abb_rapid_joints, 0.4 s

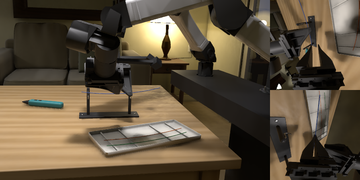R joints 20 45 77 42 53 26, 449 -28 103, -2 64 -77, 2 77 64, 1. L joints 19 58 49 58 51 22, 498 20 128, -2 -66 -75, 3 75 -66, 20. Camera 645 825 329, -23 -94 -24, -97 23 4
T_ROB_R: MoveAbsJ [20.5,45.3,77.4,42.1,52.6,26.3], vmax, fine, tool0;
T_ROB_R: g_MoveTo 0.6;
T_ROB_L: MoveAbsJ [19.2,57.6,49.5,58.1,50.8,22.4], vmax, fine, tool0;
T_ROB_L: g_MoveTo 19.7;

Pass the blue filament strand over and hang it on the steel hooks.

T_ROB_R: MoveAbsJ [21.2,48.6,66.0,55.7,66.5,25.3], vmax, fine, tool0;
T_ROB_R: g_MoveTo 0.0;
T_ROB_L: MoveAbsJ [13.1,54.2,49.4,66.4,49.2,15.0], vmax, fine, tool0;
